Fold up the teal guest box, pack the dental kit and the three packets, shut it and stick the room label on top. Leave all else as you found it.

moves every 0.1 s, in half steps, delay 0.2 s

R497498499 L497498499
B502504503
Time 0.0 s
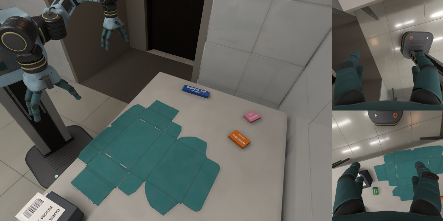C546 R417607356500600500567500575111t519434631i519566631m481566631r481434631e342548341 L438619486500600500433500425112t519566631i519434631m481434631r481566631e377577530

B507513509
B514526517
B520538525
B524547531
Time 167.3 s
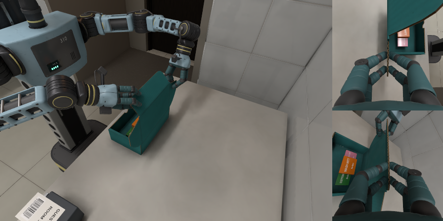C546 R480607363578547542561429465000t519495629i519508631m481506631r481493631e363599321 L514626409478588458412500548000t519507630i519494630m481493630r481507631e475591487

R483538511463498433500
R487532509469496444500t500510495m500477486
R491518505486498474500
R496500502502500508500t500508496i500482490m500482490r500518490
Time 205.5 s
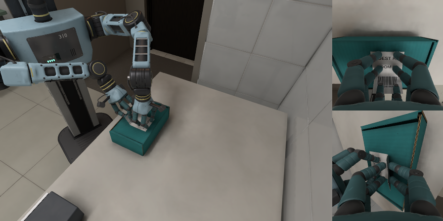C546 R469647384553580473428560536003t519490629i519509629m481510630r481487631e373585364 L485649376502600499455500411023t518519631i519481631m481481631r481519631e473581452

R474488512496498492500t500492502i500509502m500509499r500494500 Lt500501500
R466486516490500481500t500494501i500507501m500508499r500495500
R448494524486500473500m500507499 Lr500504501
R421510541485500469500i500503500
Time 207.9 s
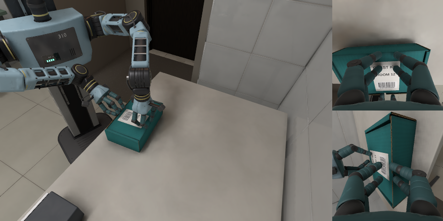C546 R454650391573558465448581526013t519481631i519510627m481520631r481481631e367588359 L485649376503600499455500411024t518520631i519480631m481480632r481521632e473582451

Rm500463500 Lr500499500
Rm500470498
Lm500501500r500499499
R501514498t500498500i500552502m500495499r500497500
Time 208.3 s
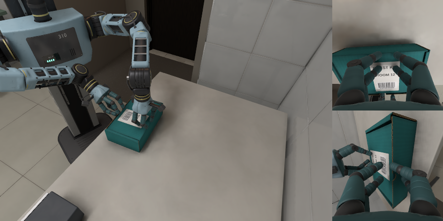C546 R454649391573558464448582525012t519483631i519512627m481534633r481483631e367588359 L485649376502600499455500411024t518520631i519480631m481479631r481520631e473582451

R497500500m500498499
R492488504t500498500
R482484506m500497499r500499500 Lr500501500
R474484509503498503500i500511500 L499500502
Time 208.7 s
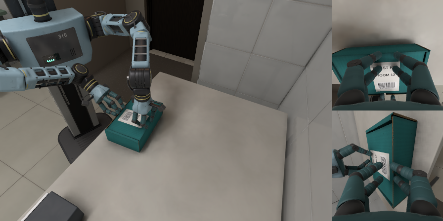C546 R454649391573558464448581525015t519482631i519513628m481522632r481481631e367587359 L485649376502600499455500411024t518520631i519480631m481480631r481519631e473582451

R458504512508494512500i500474500m500499500 L497492503
R457534511510490519500i500464501e478496489 L495488506
R469572505505490510500i500472499 L485488511500496500500
R486592501500492500500 L475494518500492500500
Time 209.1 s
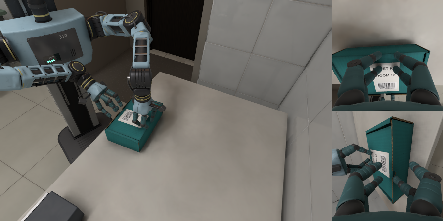C546 R451647392572560465446580526056t519481631i519553631m481520631r481480631e364586358 L485649376502600499455500411024t518520631i519480631m481480631r481519631e473581451

R504580498498496493500 L468500523500488500500
R512552495 L468504523500488500500
R511524496 L476510516
L487514510
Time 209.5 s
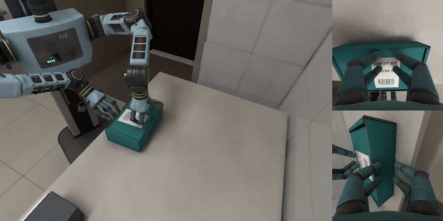C546 R447658393571564471441577525025t519481631i519522632m481519631r481480631e364592357 L483648377503600499457500410024t518520631i519480631m481480631r481520631e474579454

L493518505
R500502500 L496518502
hold
L497516500
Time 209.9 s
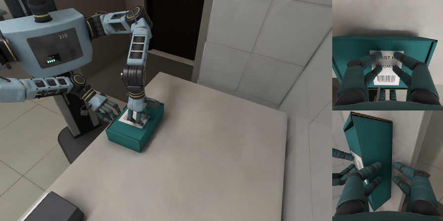C546 R449663392572562471443578525023t519481631i519520631m481519631r481480631e364594357 L479650380503600499461500408023t518520631i519480631m481480631r481520631e475578455

hold
Lt500499500
Lr500500501
L499516502i500502500m500502500r500499500
Lt500496499i500507498m500507498r500494498
Lt500493498i500512496m500512496r500489497
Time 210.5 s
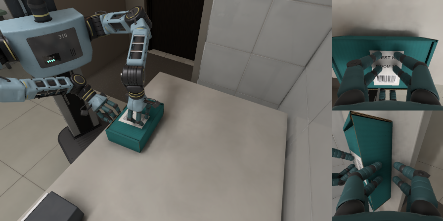C546 R449663392572562471443578524023t519481631i519520631m481519631r481480631e365595357 L479650380503600499461500408023t518520631i519480631m481480631r481519631e475579455

R503502500
Li500507498m500508498r500494498
Lt500498500i500500501m500501500r500499500
Lt500504502i500490503m500490503r500510503
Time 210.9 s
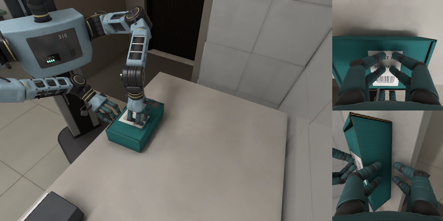C546 R449663392572562471443578525023t519481631i519520631m481519631r481481631e364595357 L479650379503600498461499408010t518516629i519490628m481489628r481510628e475579455

Lt500505503i500490503
R502500501t500499500 Lt500506503i500490503m500490503r500510503
Rr500499500 Lt500505503i500491503m500492503r500509503
L500512503501500498500t500505502i500492502m500493502r500508502
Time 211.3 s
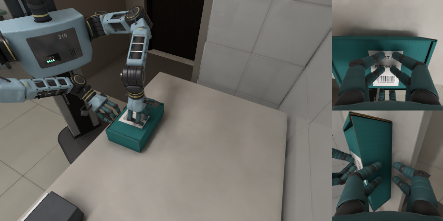C546 R449663392572562471443578525023t519481631i519520631m481519631r481481631e365595357 L479650380503600498461499408016t519517630i519485629m481485629r481514629e475579456

Rt499499501 L502512501501500496500t500505502i500492502m500493502r500508502
Rt499498501 L504510501500502494500t500506502i500492502m500493502
L504508501499502492500r500507502
L496510505498502493500m500493502r500507502
